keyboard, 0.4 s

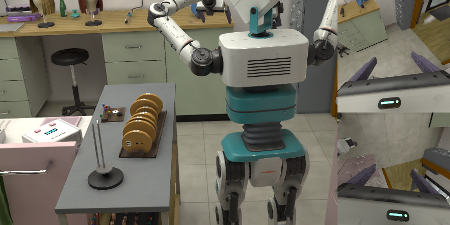R 479 635 2046, 28 90 32, 23 -39 89, 128. L 213 620 2277, 25 70 66, 94 0 -35, 128. Base. Camera 994, -2 45 89, 100 6 0

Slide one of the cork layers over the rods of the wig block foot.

B 0 0 3.0
